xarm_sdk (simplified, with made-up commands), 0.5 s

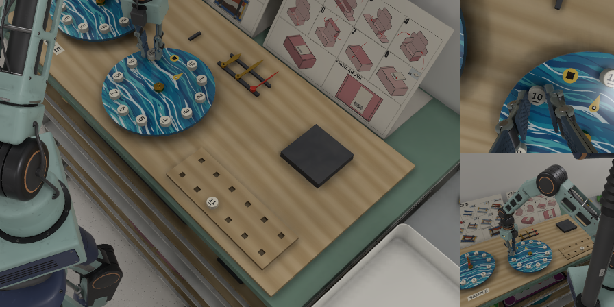R 375 432 70, -1 0 -100, 80 -59 0, 24. Base. Camera 187 -651 1192, 20 53 -83, 94 -35 0
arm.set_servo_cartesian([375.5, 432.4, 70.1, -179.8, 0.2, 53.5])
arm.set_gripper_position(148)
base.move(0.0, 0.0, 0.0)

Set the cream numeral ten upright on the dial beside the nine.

arm.set_servo_cartesian([375.3, 432.5, 56.8, -180.0, 0.2, 53.6])
arm.set_gripper_position(0)
base.move(0.1, 0.1, 0.0)
